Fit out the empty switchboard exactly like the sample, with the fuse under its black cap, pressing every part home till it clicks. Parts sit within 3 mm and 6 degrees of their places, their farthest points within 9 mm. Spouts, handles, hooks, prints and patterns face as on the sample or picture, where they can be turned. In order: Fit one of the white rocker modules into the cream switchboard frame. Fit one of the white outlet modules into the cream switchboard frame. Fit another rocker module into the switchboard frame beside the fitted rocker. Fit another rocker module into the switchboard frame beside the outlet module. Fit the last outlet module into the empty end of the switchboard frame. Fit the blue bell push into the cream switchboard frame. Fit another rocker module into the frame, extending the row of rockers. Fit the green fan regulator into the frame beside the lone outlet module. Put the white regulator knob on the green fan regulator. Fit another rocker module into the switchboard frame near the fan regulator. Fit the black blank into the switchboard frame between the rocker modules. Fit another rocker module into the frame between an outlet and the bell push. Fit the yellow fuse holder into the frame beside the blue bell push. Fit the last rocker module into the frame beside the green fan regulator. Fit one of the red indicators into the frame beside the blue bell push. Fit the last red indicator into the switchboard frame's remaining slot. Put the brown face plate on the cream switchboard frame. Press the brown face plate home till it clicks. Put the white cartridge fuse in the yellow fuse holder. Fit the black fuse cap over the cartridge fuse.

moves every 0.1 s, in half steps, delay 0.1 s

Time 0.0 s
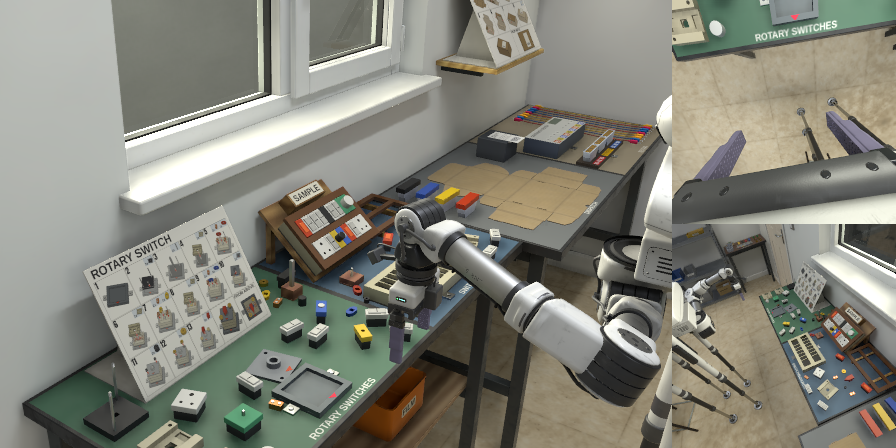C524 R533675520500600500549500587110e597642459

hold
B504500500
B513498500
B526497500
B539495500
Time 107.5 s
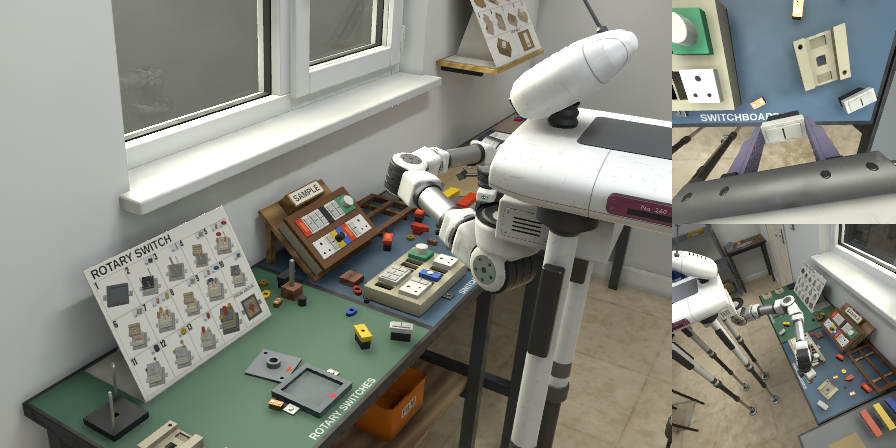C524 R608711715500600501534499594054e543648653

R445490475498462501500
R445494475497460499500
R447498474499460498500
R448500475500462500500
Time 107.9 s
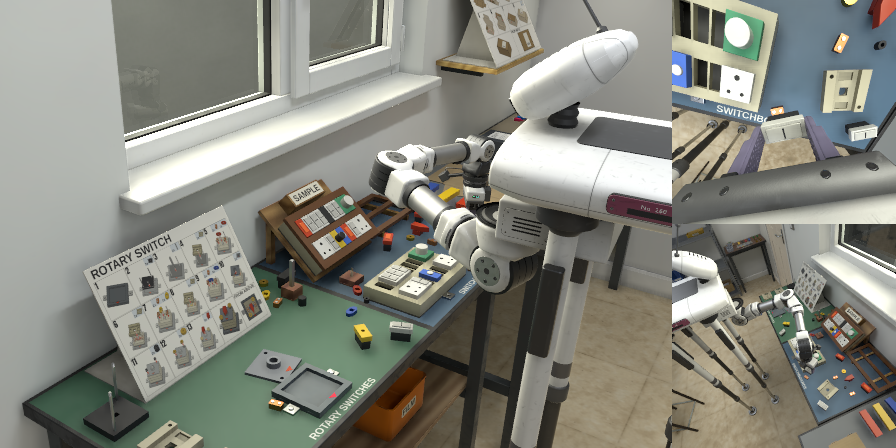C524 R598709711500600500510500600054e533645646

R448500475500462500500
R446500476500462500500
R445500475500462500500
R447500474498462501500
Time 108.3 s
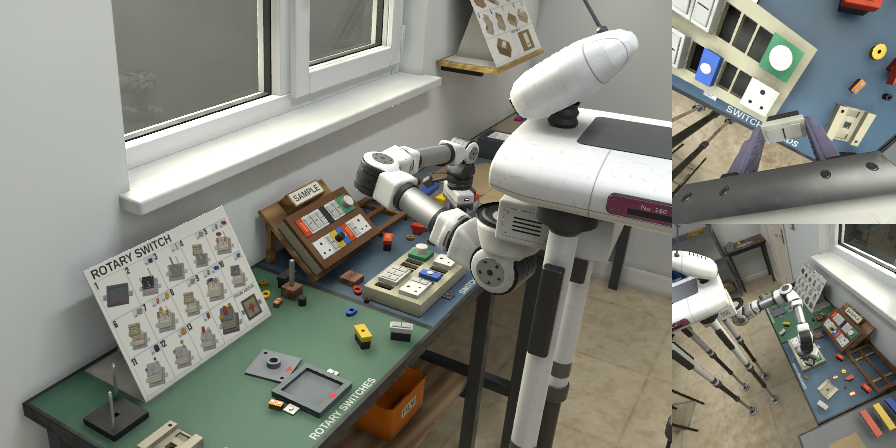C524 R585709705500600500478500598054e524643639

R447500474498462501500
R448500475500460500500
R448500475500460500500
R445502475500462500500
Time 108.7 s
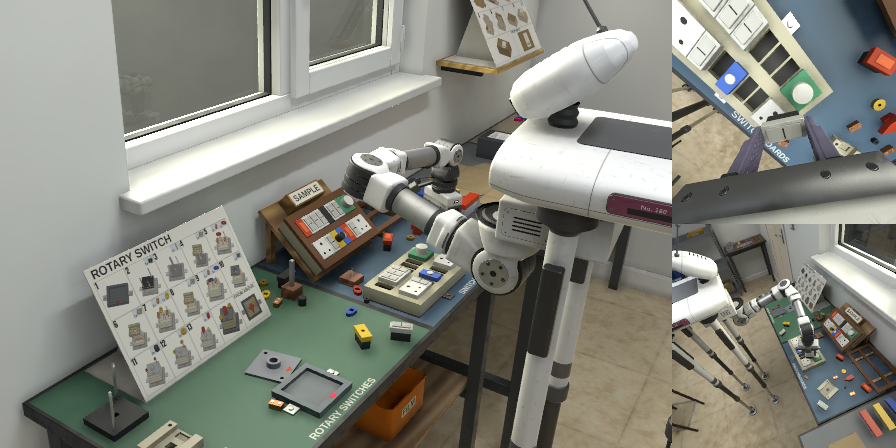C524 R574709700500600500451500587054e517641630

R445504475500464500500
R451506476500464500500
R457506479500468500500
R465508484500474500500
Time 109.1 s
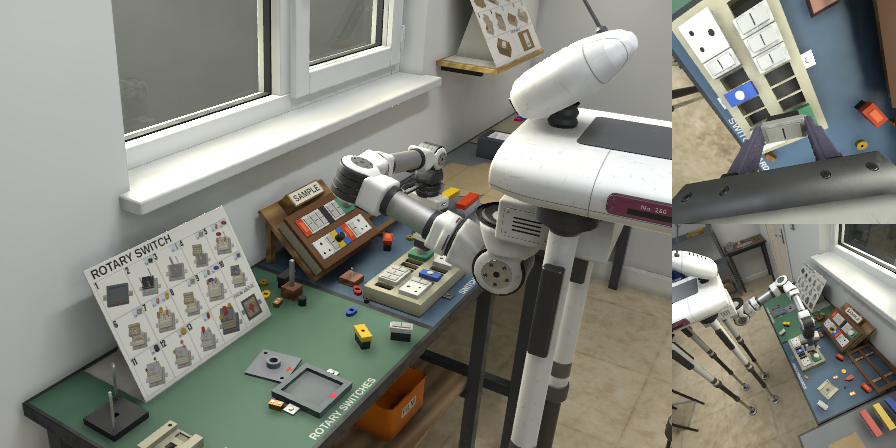C524 R563710694500600500430500571054e511639621

R471510487500478500500
R474518488500480500500
R477524488500484500500
R484526493500490500500
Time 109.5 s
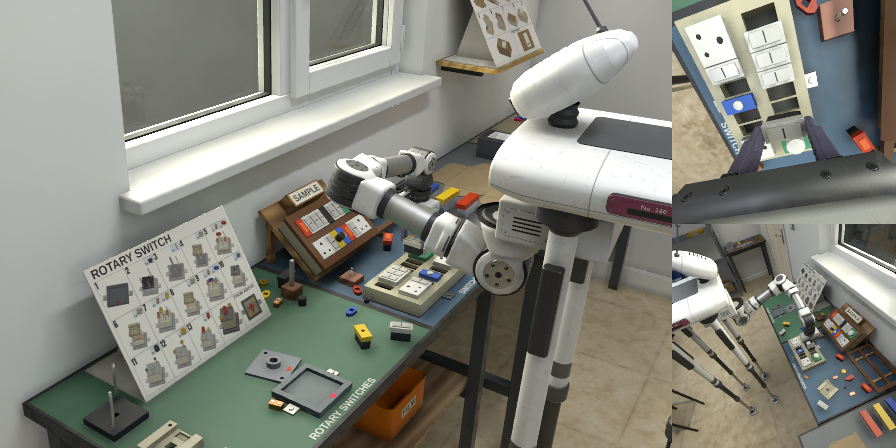C524 R557712692500600500420500560054e508639616

R495524499
R500514500
hold
hold
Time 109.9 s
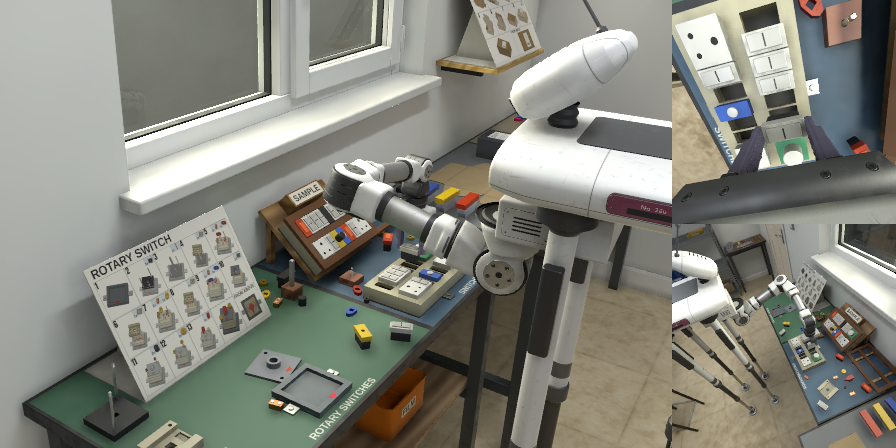C524 R555717691501600500417500556054e507641615

R500506500
R500512500
R500518500
R500520500
R500522500
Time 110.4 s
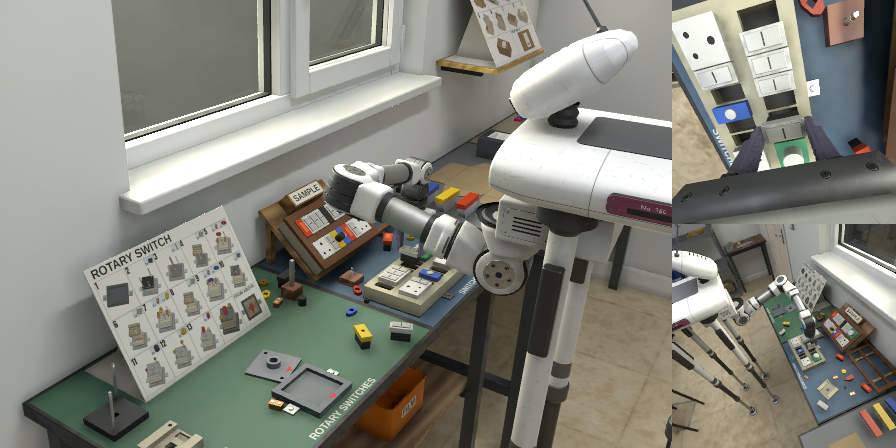C524 R555719691500600500417500556054e507642615

R500520500
R500520500501500502500
R500522500
R500522500
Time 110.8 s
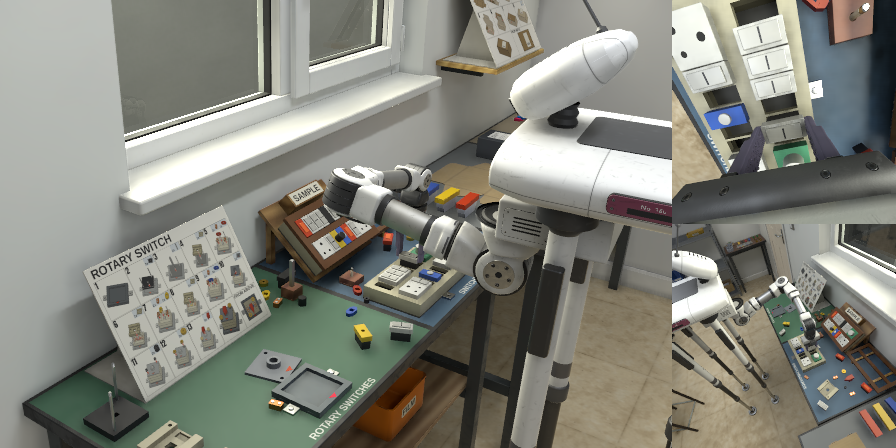C524 R555723691500600500417500556054e507644616

R500524500
R500526500
R500530500
R500534500
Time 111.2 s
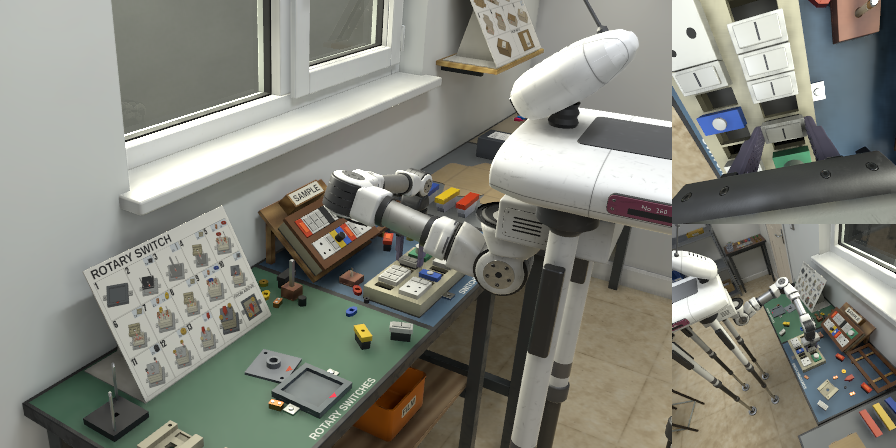C524 R555726691499600501417499556054e507646617

R500534500
hold
R500534500
hold
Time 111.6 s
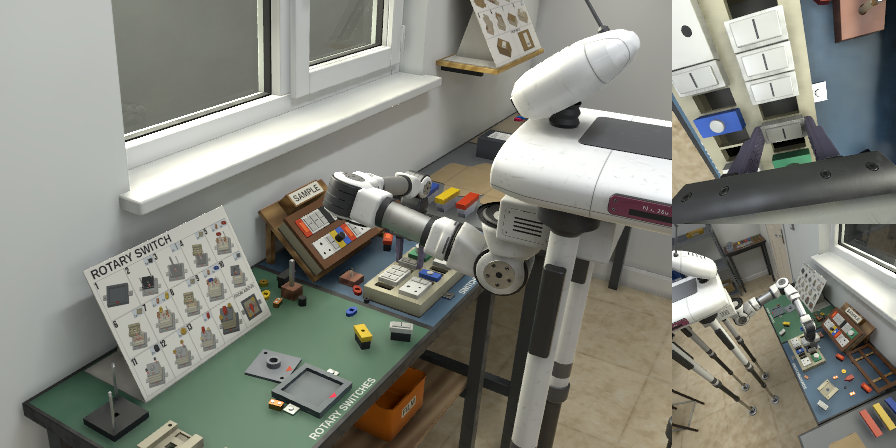C524 R555728691500600500417500556054e507647617

hold
R500518500
R500506500500500500510
R500502500500500500509
hold
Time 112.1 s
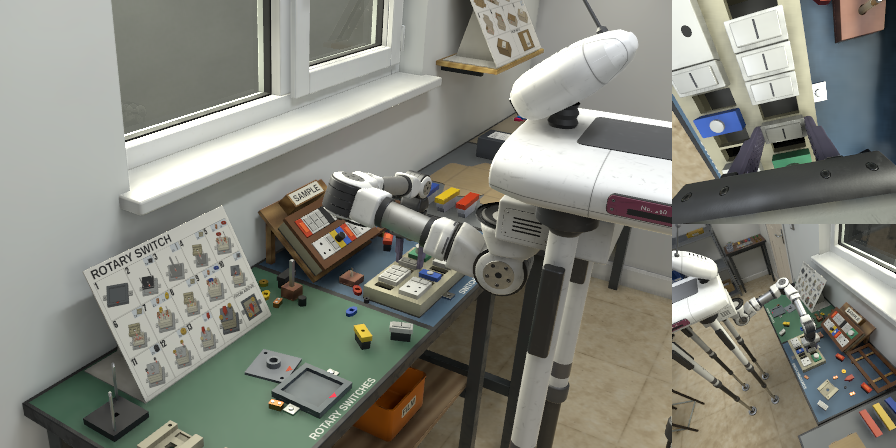C524 R555728691500600500417500556054e507647617

hold
hold
hold
R500498500
R500490500
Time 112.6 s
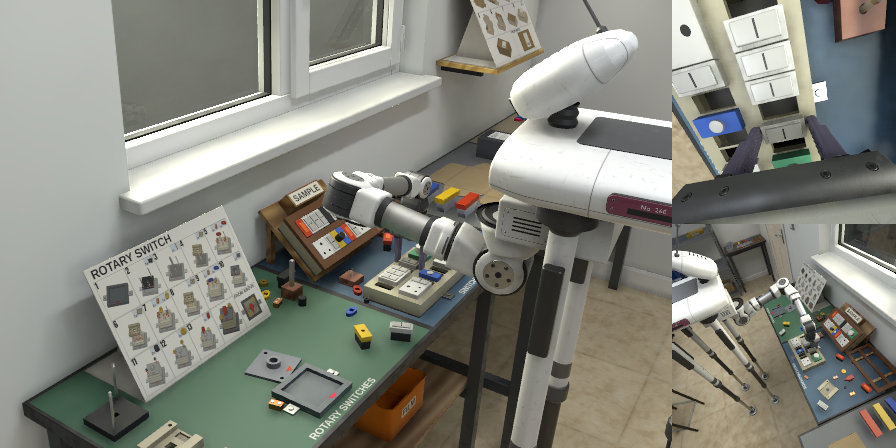C524 R555728691500600500417500556063e507647617

R500478500
R499458498
R495438496500502500500
R486418492502508499500e495468473
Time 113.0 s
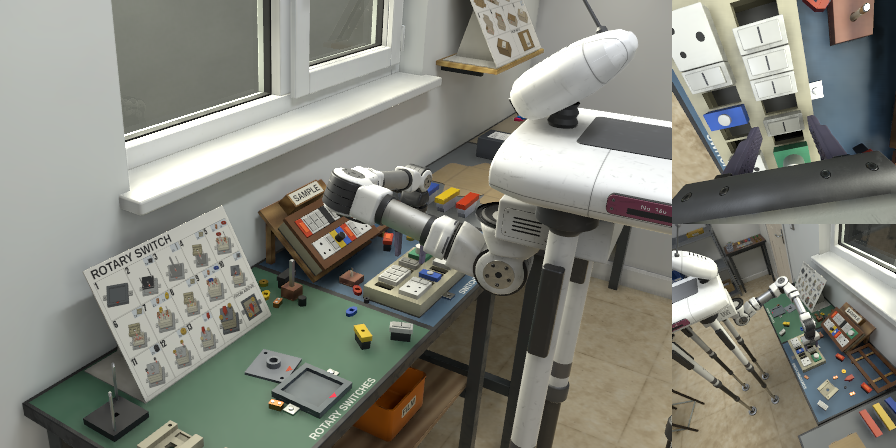C524 R555721691500600501418500557063e507644616

R476410487503514501500e492468463
R459422478504522502500e487472452
R449446473504528502500e485480444
R440472470503532501500
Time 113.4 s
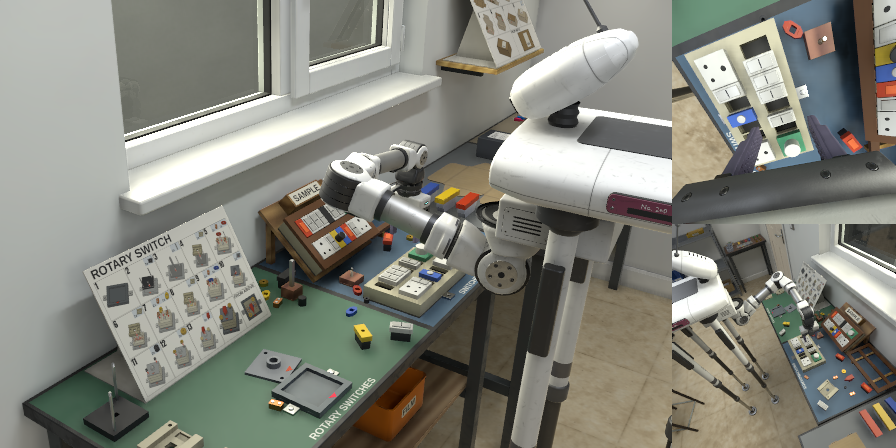C524 R548704687499600503425497566063e505637608

R439490469503532501500
R440500470504532502500
R442500474505532501500
R442500477504532500500
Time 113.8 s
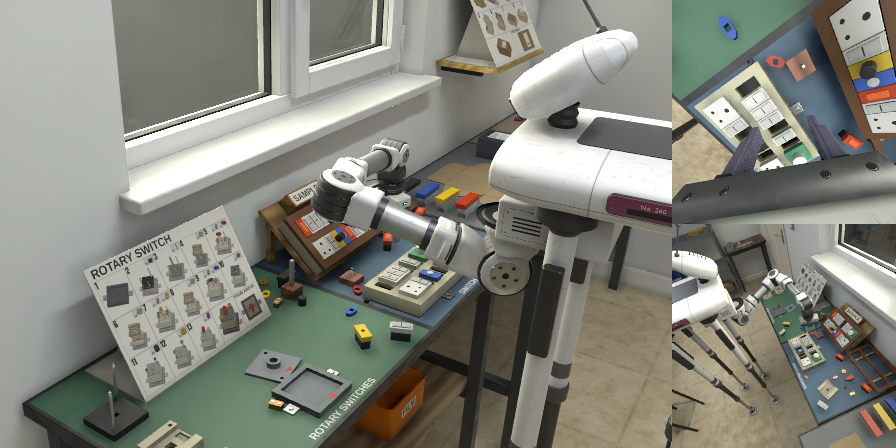C524 R536702681499600506443494582063e501638595

R440502478504532500500
R439502480503532501500
R439500483504532500500
R441500487504532500500
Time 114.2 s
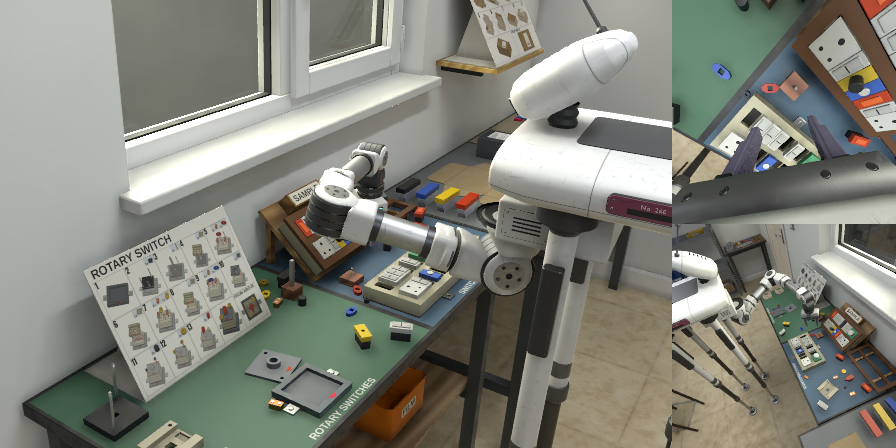C524 R523702677501600509464492593063e498642585

R439500488504532500500
R438500490504532500500
R439500492504532500500
R441500496504532500500
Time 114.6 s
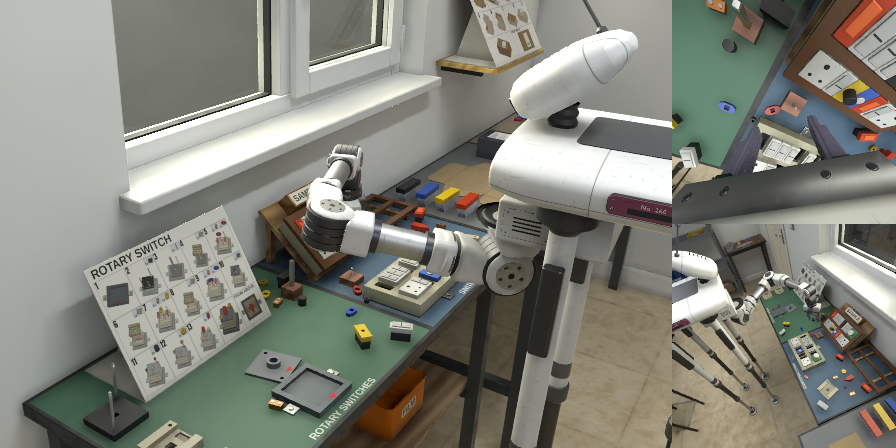C524 R512702675504599512483489598063e497646578

R438500498506532499500
R436500499505532497500
R437500500503532498500
R439500507503532498500
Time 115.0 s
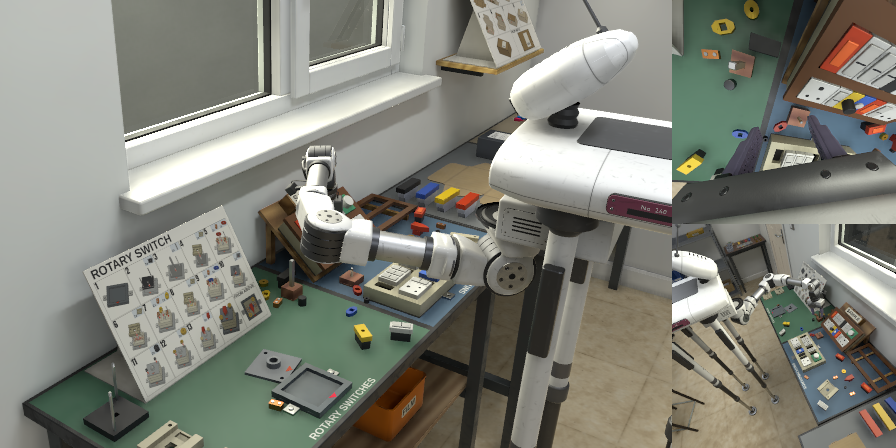C524 R497702674510598514509485598063e496651575

R440500508503532498500
R438500509505532497500
R438500509503532498500
R442502509503528498500
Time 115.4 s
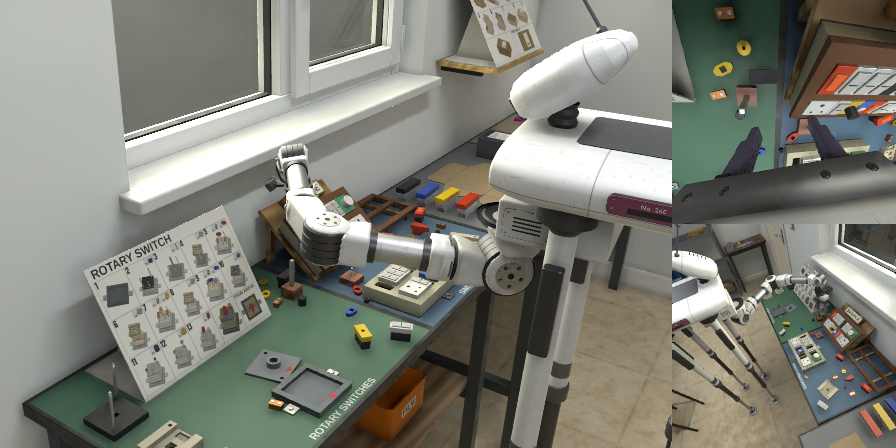C524 R485702676514598514529482594063e495654579

R451502508503524498500
R459502506502520499500
R468504505502516499500
R480512502502510499500
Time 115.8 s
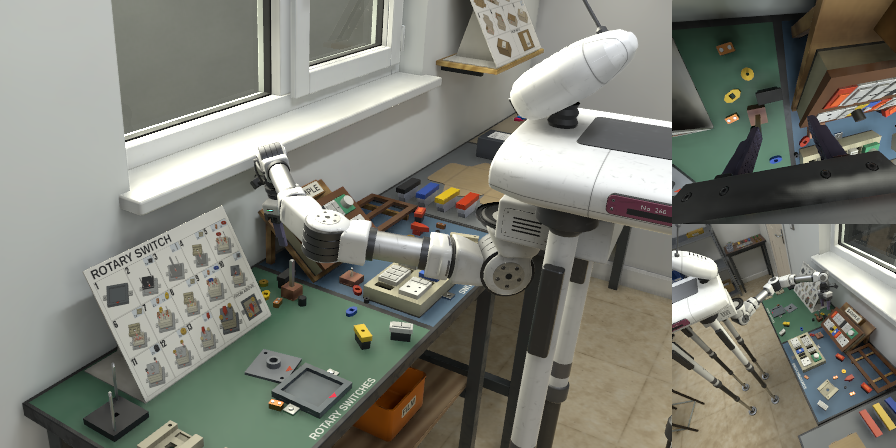C524 R474702678519597513547479586063e496656586

R492516502
R498512501
hold
hold
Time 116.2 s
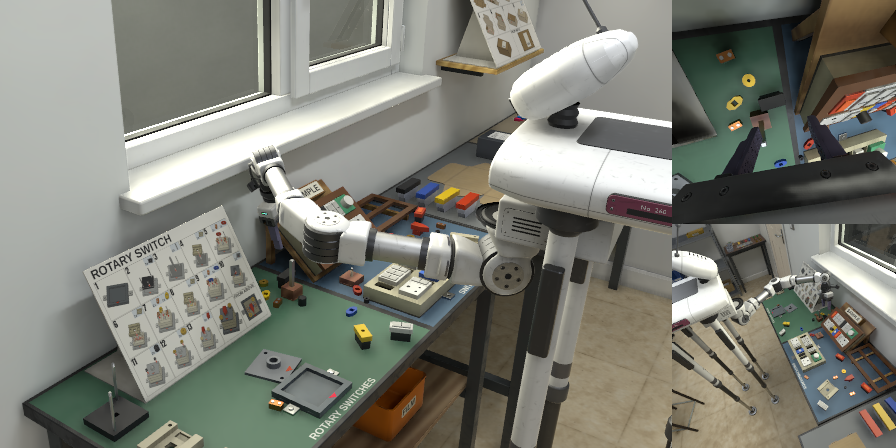C524 R472705678520597513549478584063e496658588

hold
R497512499
R496524500500502500500
R496534500
R498538501
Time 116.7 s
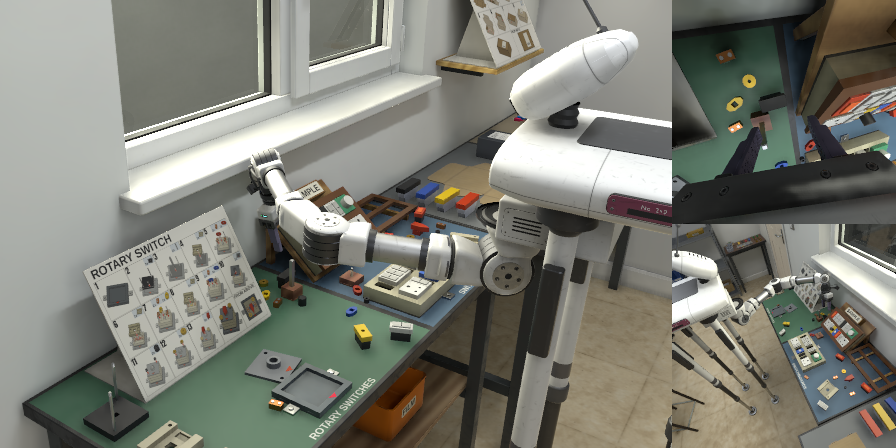C524 R472707678520597513549479584063e496659588

R500540500
R502540499
R500540500
R500540500
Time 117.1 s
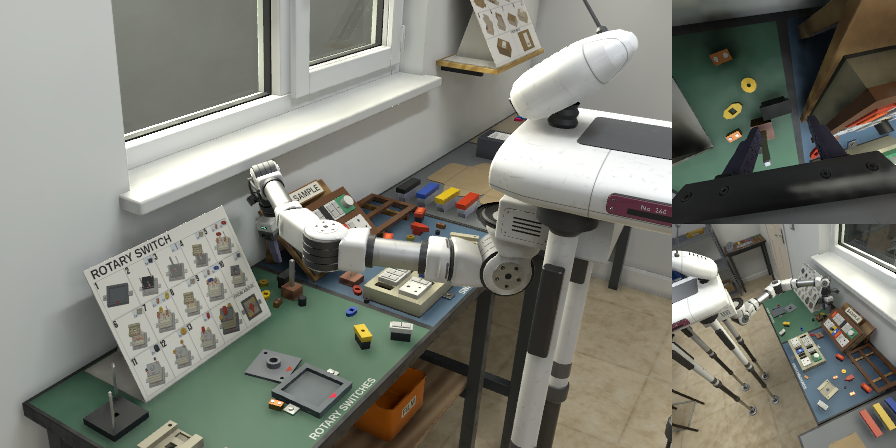C524 R471715678520597513550479584063e496663587

R500540500
R500538500
R500538500
R499538498
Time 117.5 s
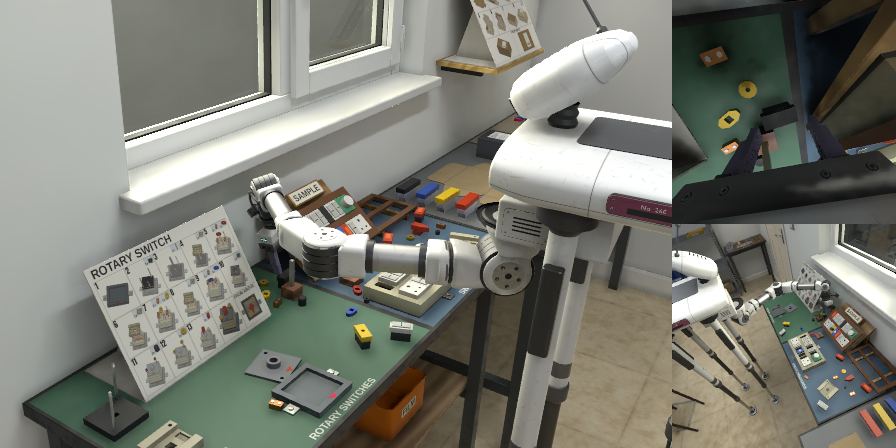C524 R471723678520597513550479584063e496667587

R498536501
R500530500
R500516500
hold
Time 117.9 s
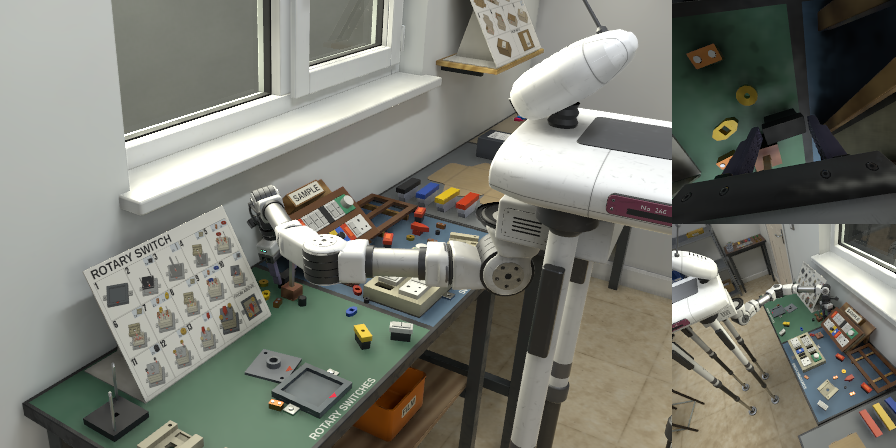C524 R471730678520597513550478584063e496671587

hold
R500500500501500502460
R500500500500500500460
R500500500500500500460
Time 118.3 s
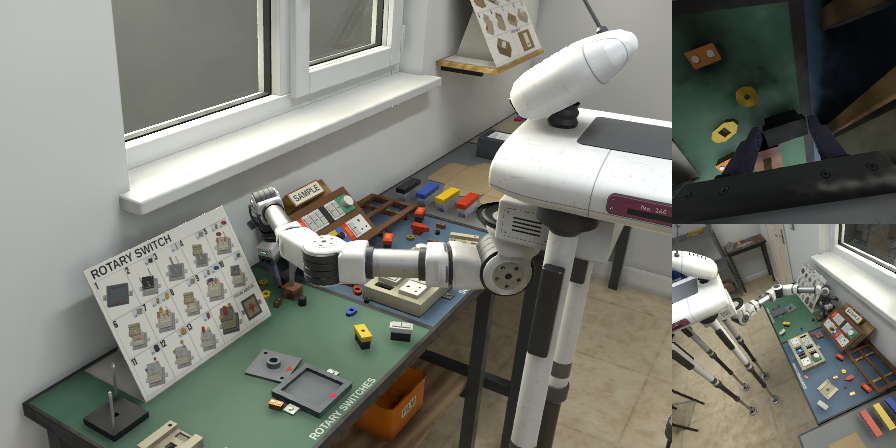C524 R471732678520597513550479584063e496671587

hold
R500500500500500500460
R500500500500500500490
R500498500500500500490
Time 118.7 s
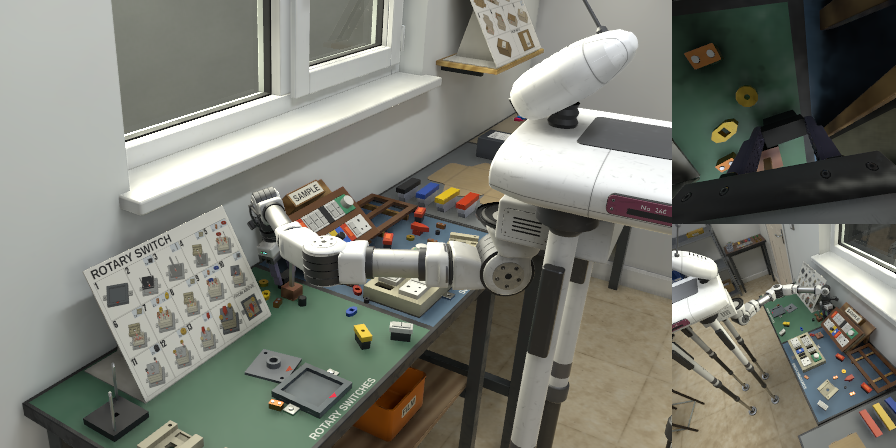C524 R471732678520597513550478584055e496671587

R500490500500500500490
R500476500
R500454500
R500432500
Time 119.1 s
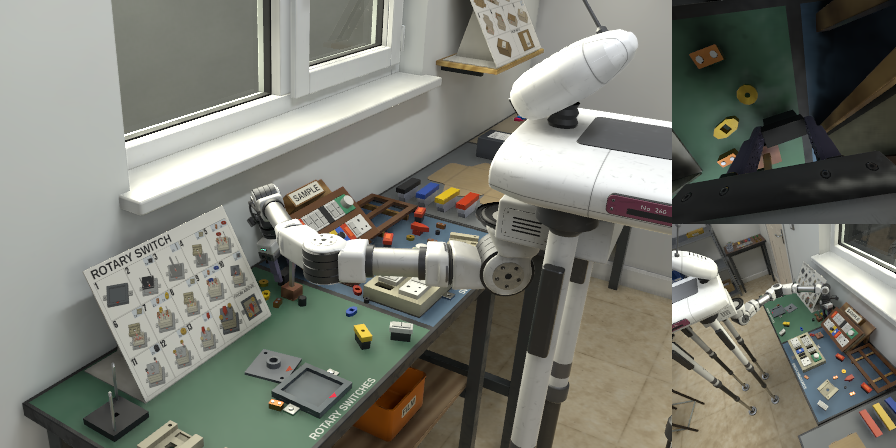C524 R471728678520597513550478584055e496670587

R502410499
R503396498500498500500
R514404480500492500500
R525424460500484500500
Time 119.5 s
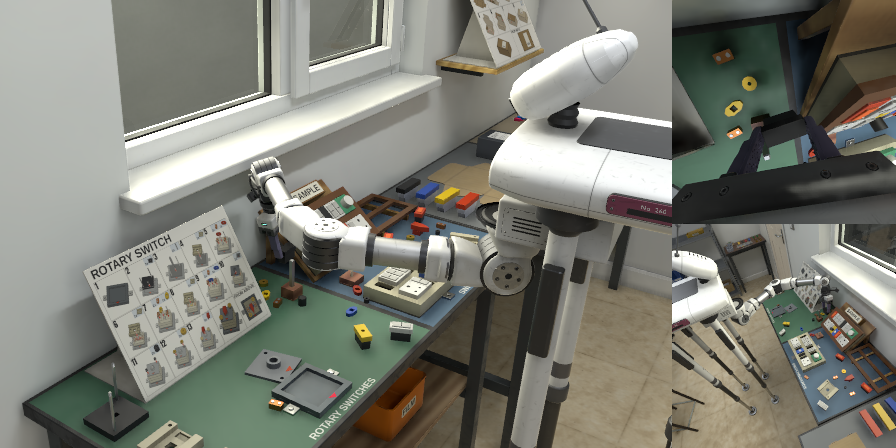C524 R472709678519597514549478585055e496661587

R536454436499476498500
R544478425499470498500
R548496417499466498500
R550502416499466498500
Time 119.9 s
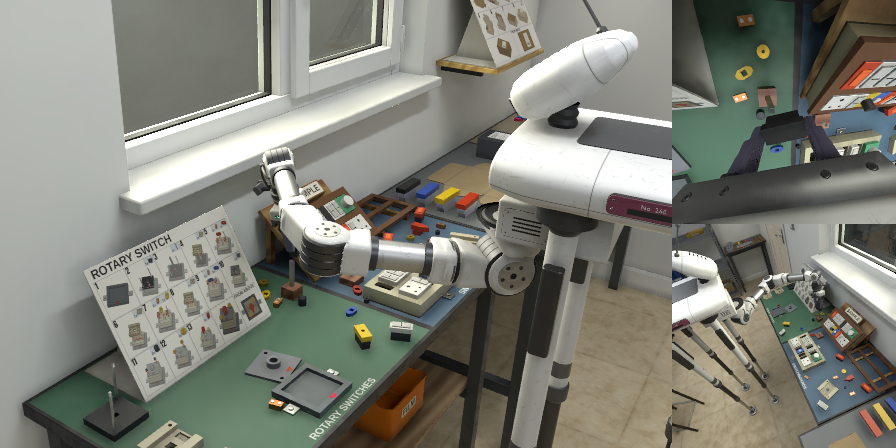C524 R480700664516597517532479592054e495656571

R548508417499466498500
R545516424499468498500
R539526437499474498500
R530534452500480500500
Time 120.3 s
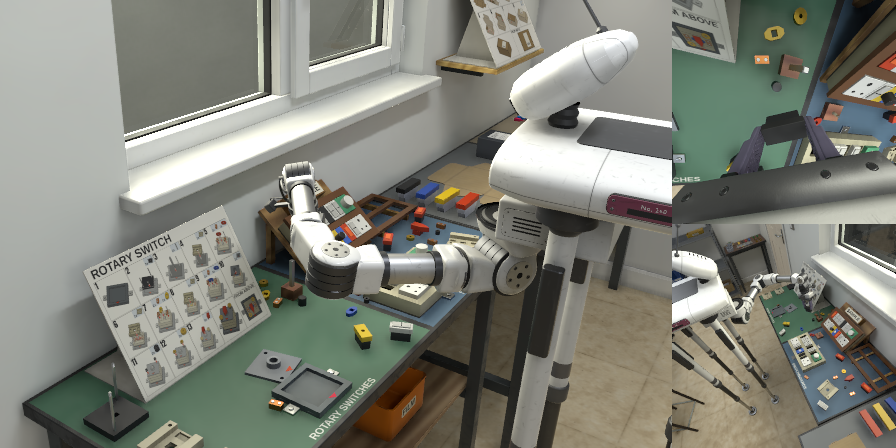C524 R489702647512597520509479597054e499656549

R518532468500488500500
R513528478499492498500
R508526486499494498500
R507524489500496500500
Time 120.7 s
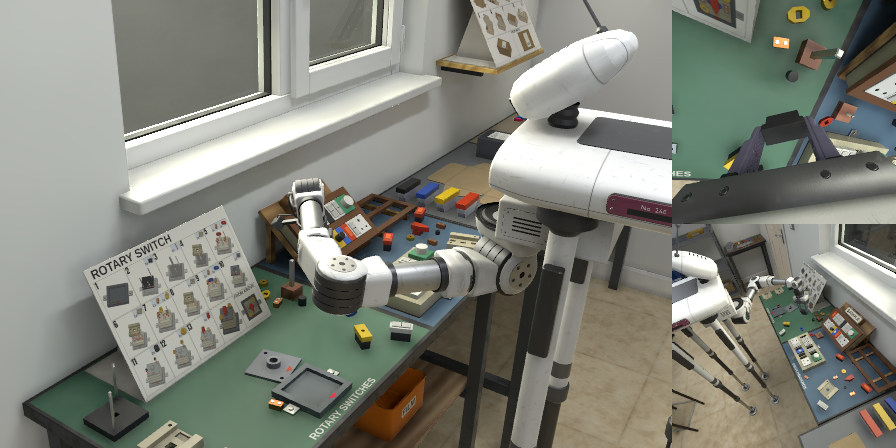C524 R493709641511597521501479598054e502658540

R505524490500496500500
R504526491
R503528493500498500500
R504528495500498500500
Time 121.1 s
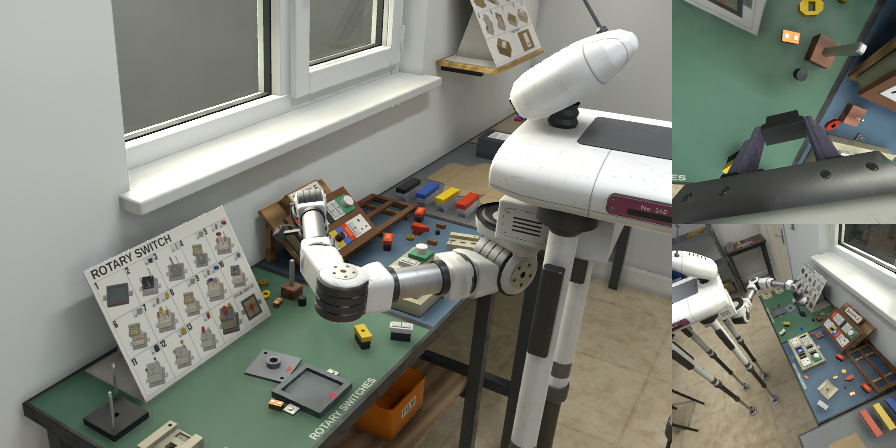C524 R494714639510597521498479598054e503661537

R503526493500498500500
R501526495500498500500
R501528497
R502528499
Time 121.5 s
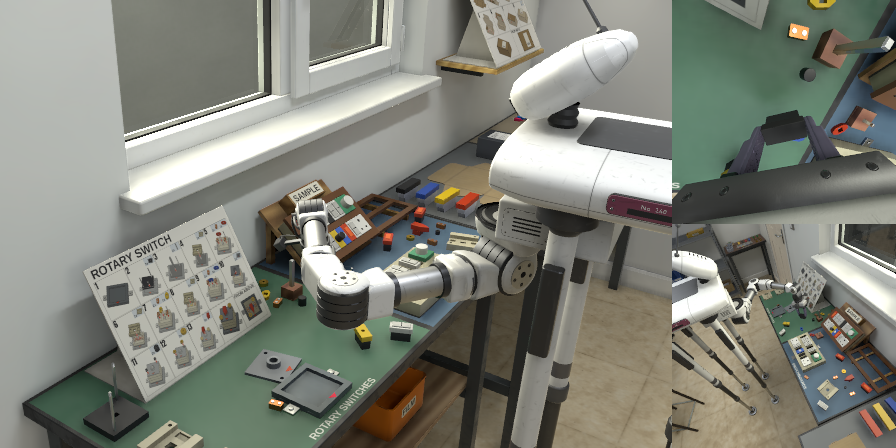C524 R495720638510597521497479598054e504664536

R502528499
R501526497
R499524498
R500520500
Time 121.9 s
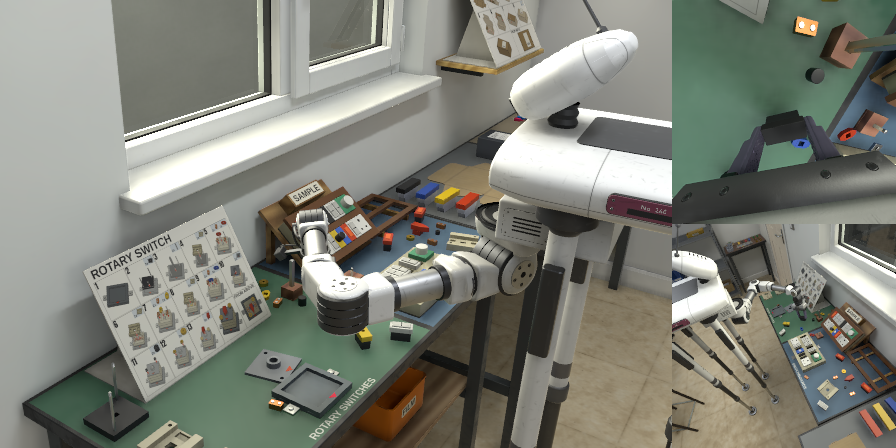C524 R495725638510597521497479598054e504666535

R500516500
R500512500
R500510500
R500510500
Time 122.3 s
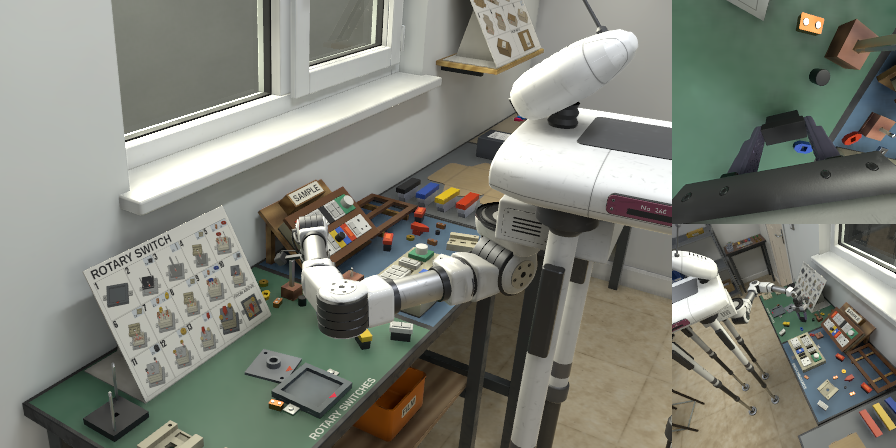C524 R495729638510597521497479598054e504668535

R500510500
R500510500
R500510500
R500510500
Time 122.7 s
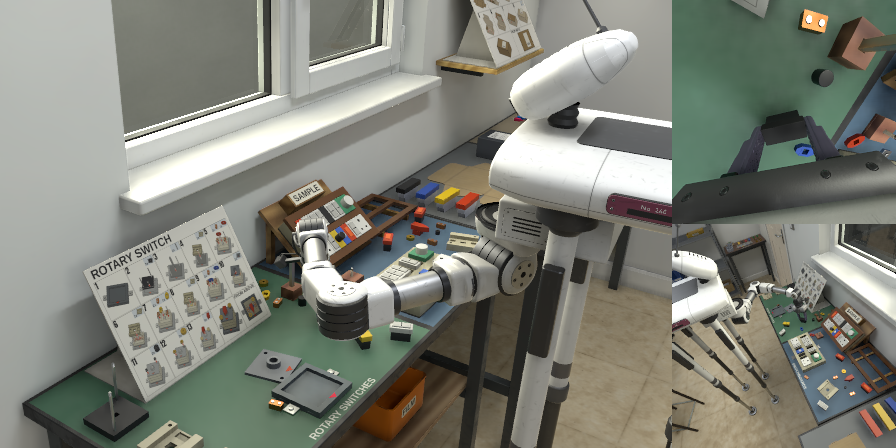C524 R495731638510597521497479598054e504669535

R500512500500498500500
hold
hold
R500506500
R500502500500500500511
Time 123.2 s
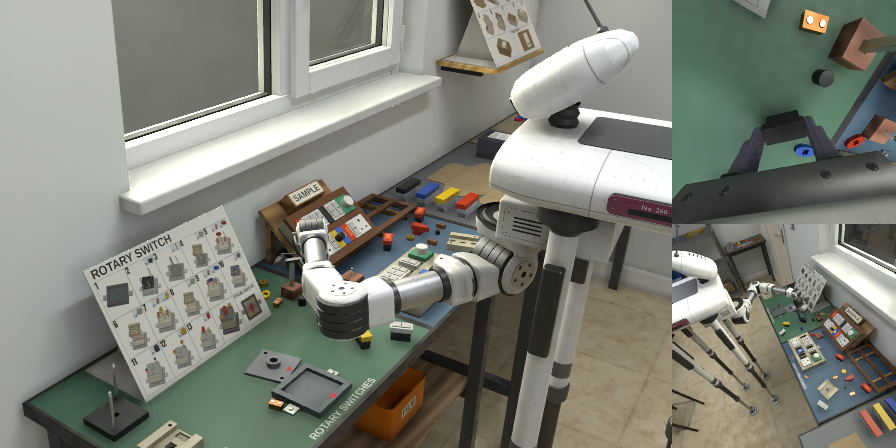C524 R495731638510597521496479598054e504669536

hold
hold
hold
hold
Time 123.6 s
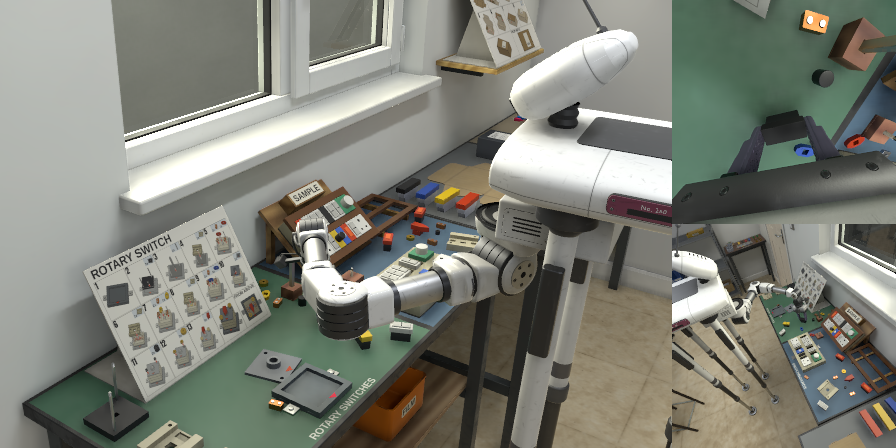C524 R495731638510597521496479598054e504669536

hold
R500496500
R500488500
R500478500
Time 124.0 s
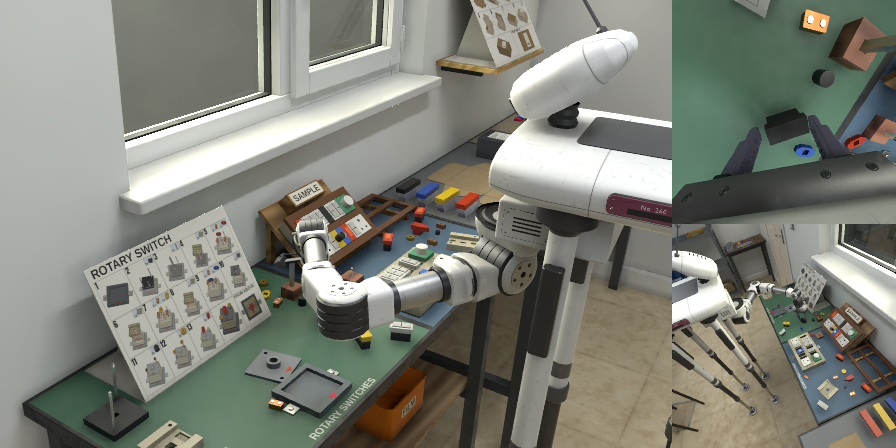C524 R495731638510597521496479598065e504669535

R500460500497500502497
R500448500491502505500
R500460500482502509500
R500480500476500510500
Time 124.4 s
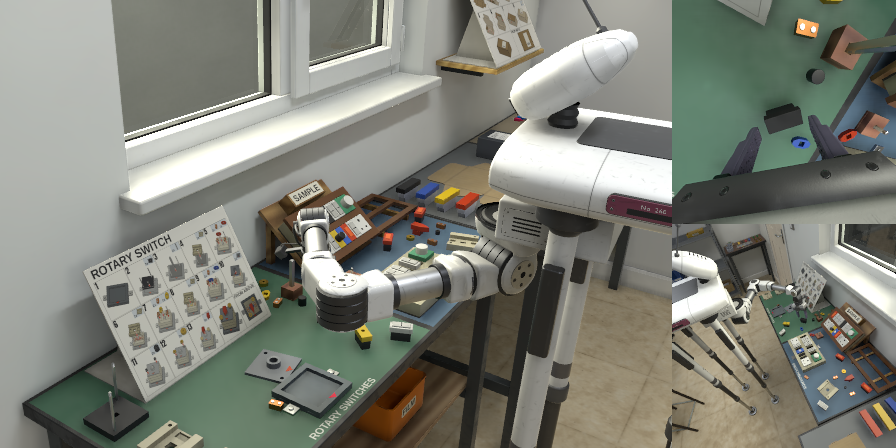C524 R495723637508598518497482598065e503664537

R500496500476500510500
R500504500482502509500
R499512498490502506500
R499518498495500503500
